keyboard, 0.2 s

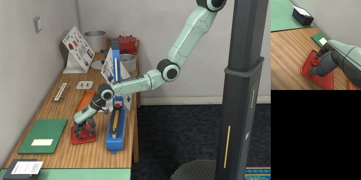R -299 914 1267, -4 100 -1, -97 -4 -23, 23, tips 20 25 149, 20 84 150, 8 52 86, -14 49 78. Base. Camera 941, -2 46 89, 100 4 0

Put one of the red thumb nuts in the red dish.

> d3 r34 w3 e1 x2 thumb 0 4 0 middle 0 0 2
